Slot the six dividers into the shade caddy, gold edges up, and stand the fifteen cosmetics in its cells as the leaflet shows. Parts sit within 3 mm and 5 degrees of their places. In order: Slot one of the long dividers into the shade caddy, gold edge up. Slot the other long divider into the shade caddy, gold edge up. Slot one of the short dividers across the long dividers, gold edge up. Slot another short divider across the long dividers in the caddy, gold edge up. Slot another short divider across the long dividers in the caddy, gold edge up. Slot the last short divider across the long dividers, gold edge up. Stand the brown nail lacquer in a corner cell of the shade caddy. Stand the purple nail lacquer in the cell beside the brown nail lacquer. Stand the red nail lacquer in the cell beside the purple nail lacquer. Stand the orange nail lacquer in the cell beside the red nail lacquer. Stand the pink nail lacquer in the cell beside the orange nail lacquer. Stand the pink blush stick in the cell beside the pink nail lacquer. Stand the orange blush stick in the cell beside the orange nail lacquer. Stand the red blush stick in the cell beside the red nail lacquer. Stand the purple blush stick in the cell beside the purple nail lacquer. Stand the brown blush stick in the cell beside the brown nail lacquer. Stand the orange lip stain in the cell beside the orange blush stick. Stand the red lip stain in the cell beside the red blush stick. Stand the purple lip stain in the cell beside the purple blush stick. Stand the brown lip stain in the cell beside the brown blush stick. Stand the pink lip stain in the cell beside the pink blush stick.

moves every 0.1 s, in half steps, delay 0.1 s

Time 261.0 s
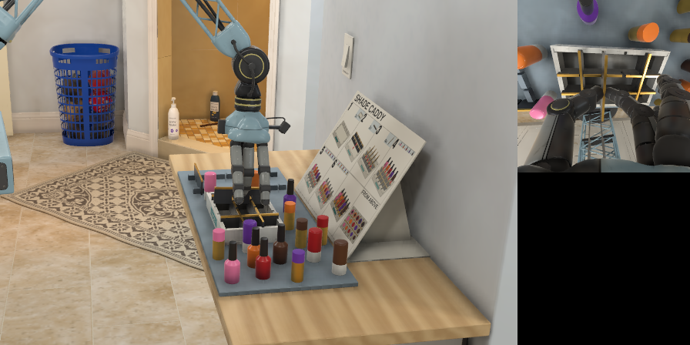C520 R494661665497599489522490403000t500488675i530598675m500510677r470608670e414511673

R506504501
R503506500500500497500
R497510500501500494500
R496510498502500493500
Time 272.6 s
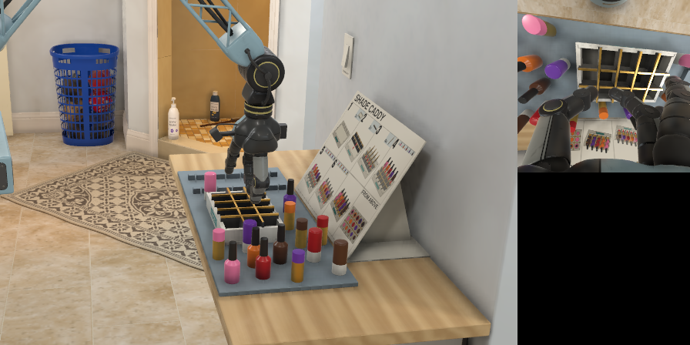C520 R501654644497600509473491596020t500477675i530610668m500520678r470611667e422509611

R539476406497488500500i500511491r500510492
R541486407497488500500i500507495
R539494412497488500500r500504497
R533500424499490498500
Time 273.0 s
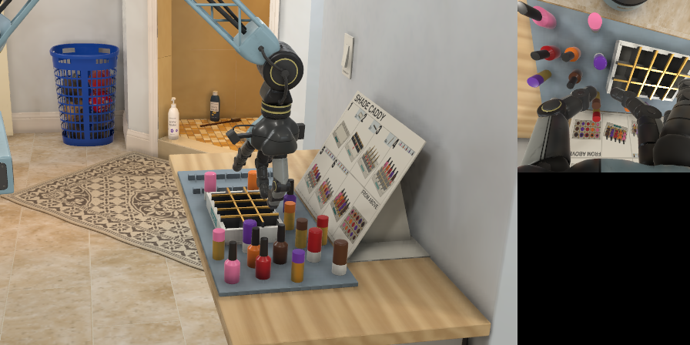C520 R509650624497600507463492593022t500476675i530624658m500522678r470623658e422511602

R526506437499492498500
R519514456499494498500
R513518471497496500500
R505512488
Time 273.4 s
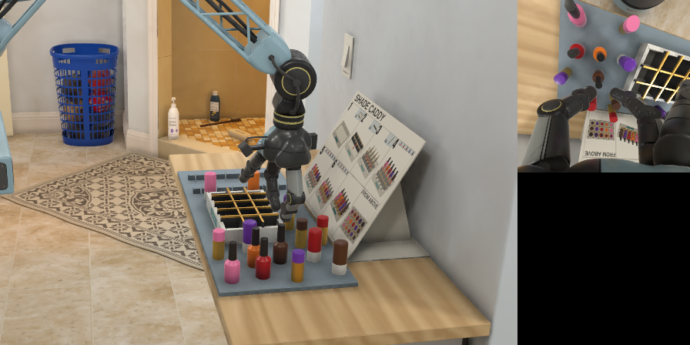C520 R515652612497600507458493591023t500476675i530624657m500522678r470625657e424515595

hold
R498500501
hold
R500504500
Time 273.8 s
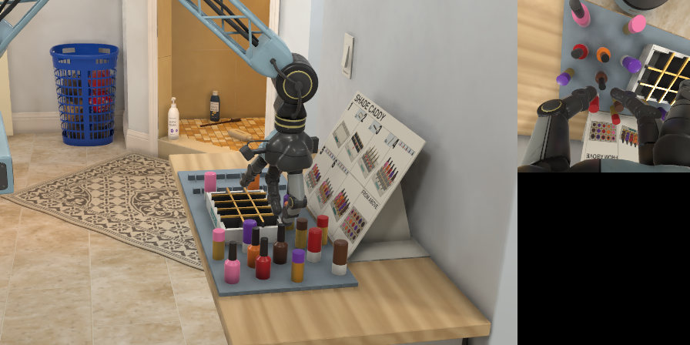C520 R515653611497600506458493590023t500476675i530624657m500522678r470625657e425516594

R500522500
R500542500m500499500
R502540499t500504500m500495500
R500524497
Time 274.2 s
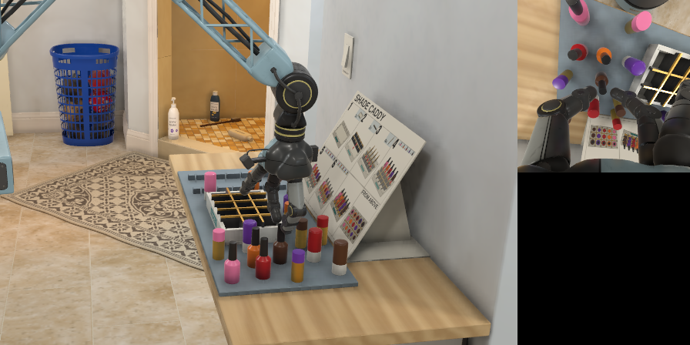C520 R515659611497600506458493590022t500476675i530624657m500521678r470625657e427518594

Rm500495500
Rt500504500m500496500
R501500502t500504501
R500496503t500499501m500499500
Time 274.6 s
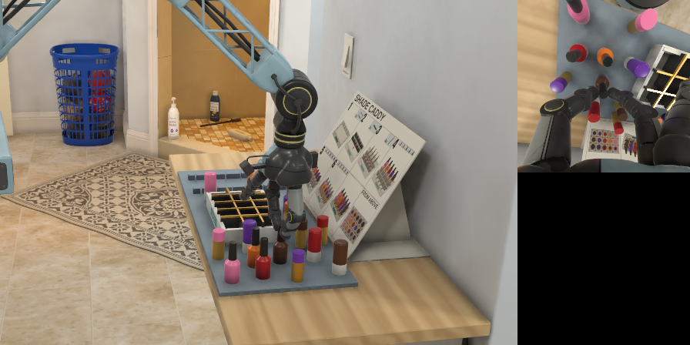C520 R515660611497600506458493590014t500480675i530624657m500517678r470625657e429519594

R499478506502498499500t500502499i500498502m500492497r500498502
R497456515502494499500t500507497i500494505m500486494r500493506
R493438539500482500500t500510495i500493506m500483492r500493506
R488434567498468501500t500510495i500492506m500485493r500492506
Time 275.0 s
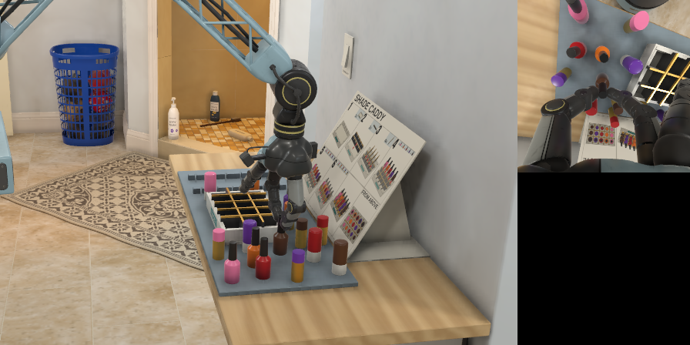C520 R515656613498600506456493590011t500480676i530622659m500514678r470623659e426517594

R487442588500460500500t500511496i500492506m500484494r500492506
R485456595500456500500i500492506r500492506
R485474589500458500500i500492505r500492505
R486492578498464501500i500492505r500492505
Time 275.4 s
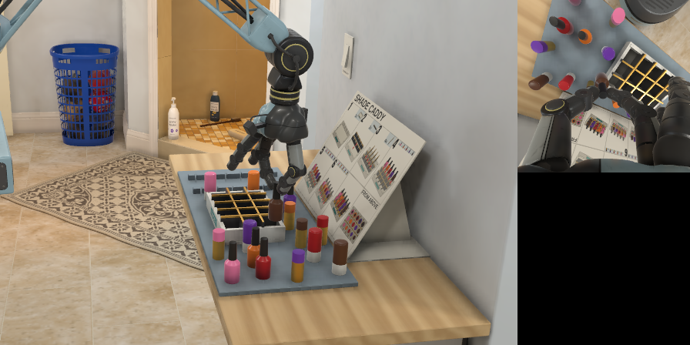C520 R512643631496600505431494572010t500481675i530612667m500514678r470612667e422511600

R491510552500476500500i500492505r500492505
R496522527501488502500i500492505r500492505
R499518508r500492504
hold
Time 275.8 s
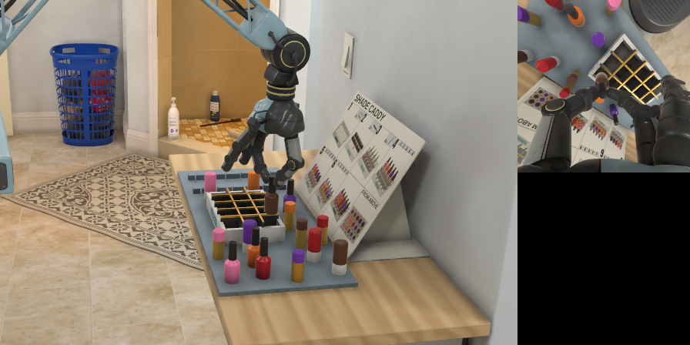C520 R510646641495600504421494561010t500481675i530602673m500514678r470602673e424512604

hold
Rt500511496r500496502
R500504500
R498518501
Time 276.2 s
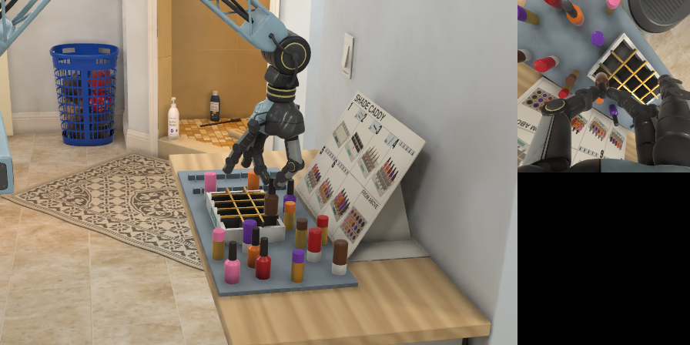C520 R510646641495600504421493561010t500481675i530600675m500514678r470597675e425513604

R498534501
R500546500
R500550500
R500540500
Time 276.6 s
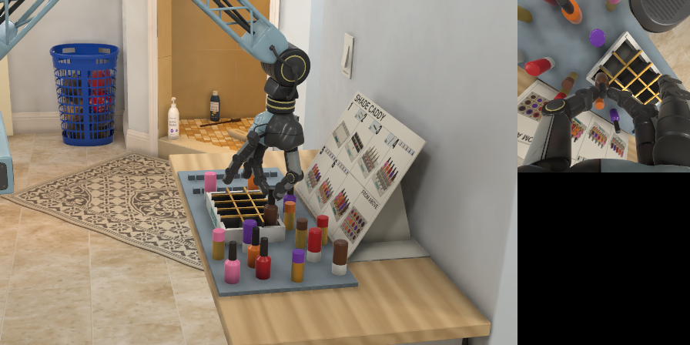C520 R510654641495600504421493561009t500481675i530600675m500514678r470594677e428515604

R500524500
hold
R497502500
hold
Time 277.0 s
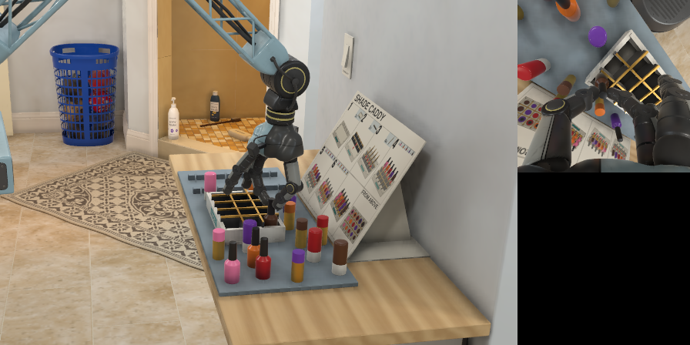C520 R510658641495600504421493561009t500481675i530600675m500514678r470594677e431518603

R500500500
Rt500508497m500488495
R500502500t500503499m500496499
R500504500t500499500m500501500
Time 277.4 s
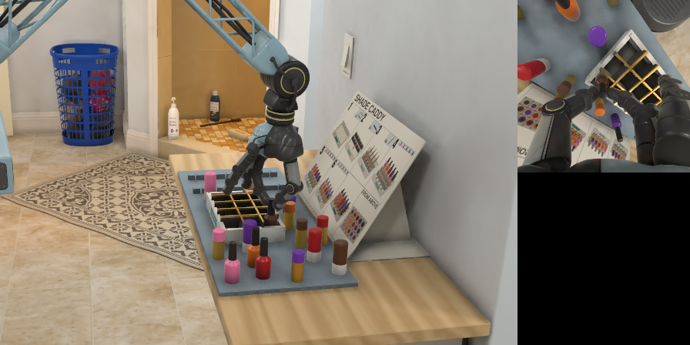C520 R510658641495600504421493561010t500481675i530600675m500514678r470594677e431518603

hold
R500504500t500499500
Rt500499500m500500499
Rt500497500m500502500
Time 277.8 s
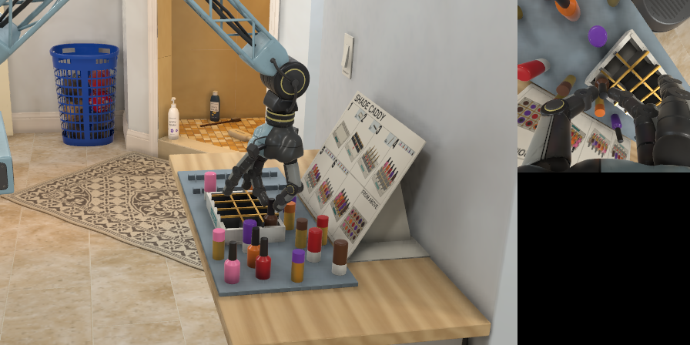C520 R510659641495600504421493561013t500479676i530600675m500516678r470594677e431518603

R500492500t500496500m500503500
R500484500
R500472503t500499500i500510494m500503500r500513493
R502464512t500499500i500517489m500503500r500519490
R512462537i500518487m500503500r500523486
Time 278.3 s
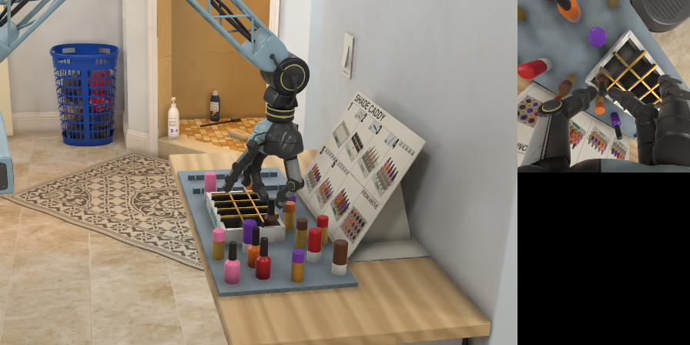C520 R510656641495600504421493561020t500476676i530601674m500519678r470597676e429517604

R521466563i500513491
R530480584i500510492r500511491
R531496591r500506495
R532506590i500504497r500505495
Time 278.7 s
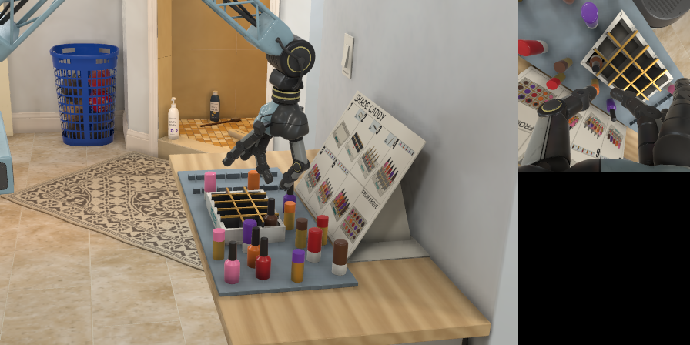C520 R513649650495600504421493561023t500476676i530619662m500522678r470618663e431517609

R527512584r500503497
R525512572i500501499r500503497
R520512559r500505496
R515508544i500502498
